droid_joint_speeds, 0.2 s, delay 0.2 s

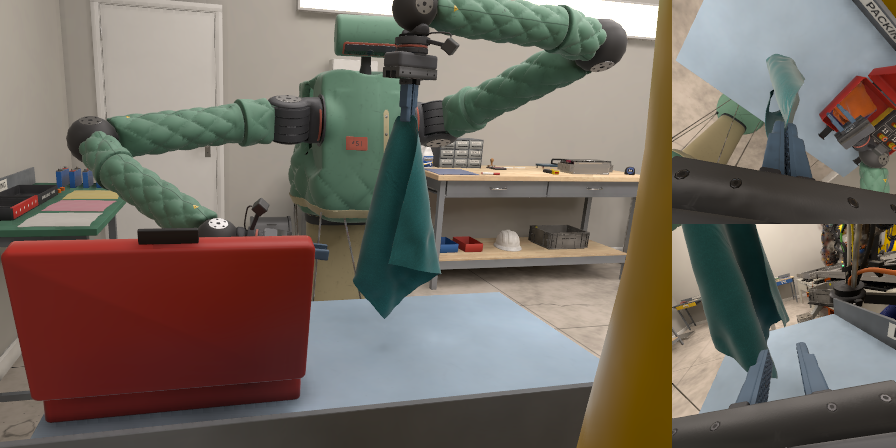R joints 74 72 -96 113 -2 41 69, 666 -249 219, 12 99 -10, 99 -12 0, 30. L joints 114 24 -90 108 114 -92 111, 627 -71 494, 0 0 -100, 44 -90 -1, 2. Torso joints 756. Base. Camera 1623 -450 504, -95 23 -22, 22 97 4

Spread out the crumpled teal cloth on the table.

[-0.15, -0.11, 0.12, 0.17, 0.09, -0.46, -0.23, 0.73, 0.00, 0.00, 0.00, 0.00, 0.00, 0.00, 0.00, 1.00, 0.000, 0.000, 0.000, 0.00]
